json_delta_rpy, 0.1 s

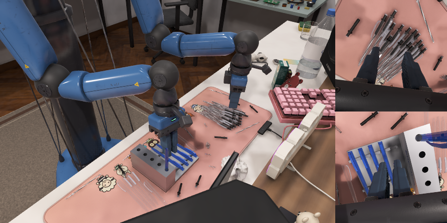R 489 -35 833, 20 -12 -97, -12 -99 9, 12. L 509 299 826, 0 0 -100, 50 -87 0, 40. Base. Camera 792 -404 1375, -50 58 -64, 76 65 1

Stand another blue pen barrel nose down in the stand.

{"right": {"position": {"x": -1.8, "y": 1.5, "z": -1.5}, "rotation": {"roll": 2.0, "pitch": 3.3, "yaw": 2.1}}}
